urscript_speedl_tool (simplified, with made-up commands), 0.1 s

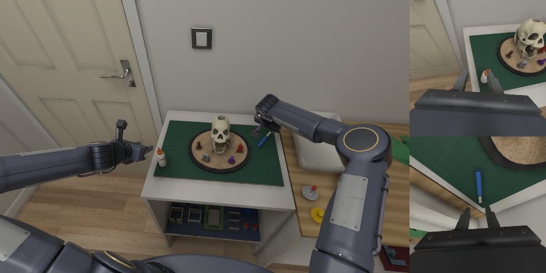R 290 645 625, 31 87 38, -77 0 63, 35. L -228 588 478, 25 67 70, 94 0 -34, 44. Base. Head 6 48. Camera 745, 0 74 67, 100 0 0

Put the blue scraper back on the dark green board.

right: speedl(in_tool([-0.032, -0.038, -0.180, 0.00, 0.00, 0.00]), a=5)
right: rq_move(140)
left: speedl(in_tool([0.000, 0.000, 0.000, 0.00, 0.00, 0.00]), a=5)
left: rq_move(153)
set_base([0.000, 0.000, 0.00])
set_head([0.00, 0.00])
